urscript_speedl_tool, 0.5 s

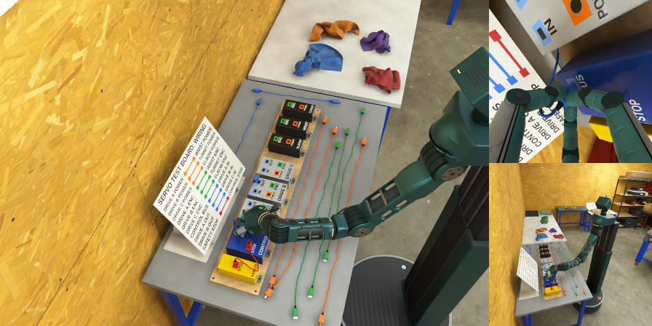R -81 1455 851, -53 82 20, 11 30 -95, 5, tips 0 -15 150, 1 1 143, -15 9 150. Base. Camera 1556, -4 78 62, 100 5 0

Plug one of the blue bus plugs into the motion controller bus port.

speedl(in_tool([0.011, 0.007, 0.027, 0.00, 0.00, 0.00]), a=5)
rq_move(211)
set_thumb([0.000, 0.000, 0.000])
set_index([0.001, 0.002, 0.002])
set_middle([0.002, 0.000, -0.002])
set_base([0.000, 0.000, 0.000])
